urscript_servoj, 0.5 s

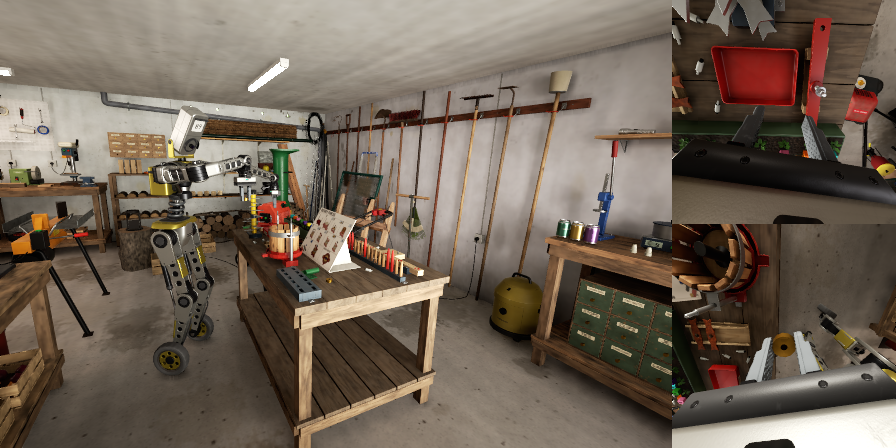R joints 94 34 -81 97 95 -101 108, 451 -128 1099, 0 0 -100, -71 -71 0, 29. L joints 105 63 -123 74 -78 73 25, 475 466 967, 0 0 -100, -31 95 0, 54. Torso joints 473. Base. Camera 1008 -1834 1346, -3 98 -21, 100 4 3
servoj([1.6463, 0.5907, -1.4072, 1.6864, 1.6586, -1.7676, 1.8924]) # right
rq_move(188) # right
servoj([1.8301, 1.1029, -2.1461, 1.2893, -1.3576, 1.2739, 0.4325]) # left
rq_move(131) # left
set_torso([0.473])
set_base([0.000, 0.000, 0.0000])

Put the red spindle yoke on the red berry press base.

servoj([1.6490, 0.5903, -1.4055, 1.6853, 1.6610, -1.7706, 1.8924]) # right
rq_move(255) # right
servoj([1.7137, 1.2238, -2.1384, 1.2734, -1.3869, 1.1705, 0.5409]) # left
set_torso([0.472])
set_base([0.000, 0.000, 0.0002])
